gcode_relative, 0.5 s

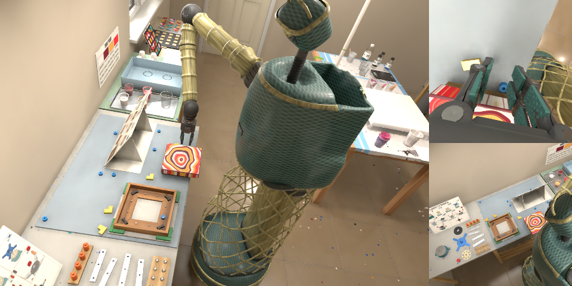R 354 -339 866, 0 0 -100, -96 26 0, 35. Base. Camera 626 905 2067, -25 -69 -68, -97 19 16

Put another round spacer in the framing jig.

G91 G1 X-1.2 Y0.5 Z-1.9
